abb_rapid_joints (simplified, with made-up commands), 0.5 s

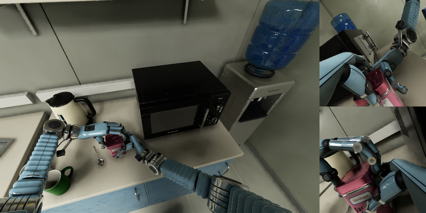R joints 30 5 -65 53 -142 -13 -112, 452 225 52, -24 90 -37, 97 25 0, 88, tips 16 35 127, 25 139 127, 6 140 127, -11 141 122, -28 141 107. L joints 15 30 10 69 87 -87 -83, 447 236 100, -3 -23 -97, -36 91 -21, 90, tips 16 -34 127, 25 -141 127, 6 -140 127, -11 -141 122, -28 -143 106. Torso joints 510. Camera 103 2 691, 71 1 -71, 2 -100 0
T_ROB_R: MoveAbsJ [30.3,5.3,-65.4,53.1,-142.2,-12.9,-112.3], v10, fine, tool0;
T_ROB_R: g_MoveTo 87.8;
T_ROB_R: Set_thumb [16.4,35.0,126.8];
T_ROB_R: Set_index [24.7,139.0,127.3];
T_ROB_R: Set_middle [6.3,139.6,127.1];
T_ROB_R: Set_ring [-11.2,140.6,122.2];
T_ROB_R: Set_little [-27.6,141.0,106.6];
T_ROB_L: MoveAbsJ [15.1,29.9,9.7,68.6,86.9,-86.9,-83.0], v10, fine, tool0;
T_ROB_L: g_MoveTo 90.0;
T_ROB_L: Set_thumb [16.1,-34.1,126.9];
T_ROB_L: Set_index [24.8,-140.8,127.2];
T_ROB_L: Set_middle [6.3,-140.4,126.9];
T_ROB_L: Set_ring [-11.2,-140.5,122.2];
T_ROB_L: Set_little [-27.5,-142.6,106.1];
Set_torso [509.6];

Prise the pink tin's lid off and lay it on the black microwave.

T_ROB_R: MoveAbsJ [30.3,5.3,-65.5,53.1,-142.2,-13.0,-112.2], v10, fine, tool0;
T_ROB_R: g_MoveTo 68.5;
T_ROB_R: Set_thumb [16.4,49.9,129.1];
T_ROB_R: Set_index [24.7,126.3,128.0];
T_ROB_R: Set_middle [6.3,131.6,127.1];
T_ROB_R: Set_ring [-11.2,133.3,123.0];
T_ROB_R: Set_little [-27.5,133.6,105.7];
T_ROB_L: g_MoveTo 69.3;
T_ROB_L: Set_thumb [16.4,-55.6,129.1];
T_ROB_L: Set_index [23.8,-124.1,128.6];
T_ROB_L: Set_middle [6.3,-129.9,127.2];
T_ROB_L: Set_ring [-11.3,-134.3,123.2];
T_ROB_L: Set_little [-27.5,-137.8,106.1];
